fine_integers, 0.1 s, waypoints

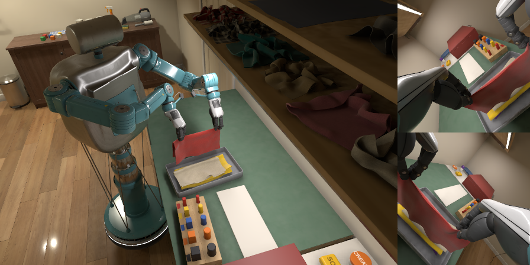R 419 45 224, 0 0 -100, 87 -50 0, 0, tips 11 38 125, 21 51 126, 5 53 126. L 525 192 223, 0 0 -100, -80 60 0, 0, tips 16 -38 125, 20 -52 126, 4 -52 125. Base. Camera 1085 -764 1033, -46 65 -60, 84 53 -6
41854,4548,22353,-27182,-15749,10,0,1054,3760,12518,2080,5141,12594,528,5283,12591,52529,19156,22330,-14000,28114,65,0,1649,-3758,12518,2035,-5231,12598,421,-5172,12529,0,0,0

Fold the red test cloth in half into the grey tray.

41928,4544,22345,-27182,-15751,11,0,1879,6821,11168,1956,3291,11731,506,4193,12016,52530,19144,22363,-14173,28025,55,0,1848,-6733,11232,1935,-3278,11682,498,-4351,12112,-40,31,5
